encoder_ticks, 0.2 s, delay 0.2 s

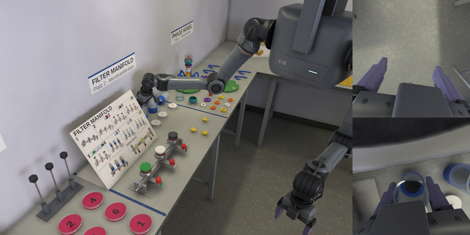R joints 13 22 40 71 -1 -80 25, 419 -699 79, 12 -27 -95, -93 -38 0, 58. L joints 1 1 2 100 6 -101 -8, 438 275 61, 0 0 -100, 0 -100 0, 94. Torso joints 524. Base. Camera 1116 437 904, -54 -63 -56, -76 65 0
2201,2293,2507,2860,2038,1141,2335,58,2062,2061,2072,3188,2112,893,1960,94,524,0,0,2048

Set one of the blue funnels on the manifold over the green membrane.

2159,2245,2505,3050,2035,1012,2329,46,2062,2062,2073,3188,2112,893,1960,94,524,0,0,2048
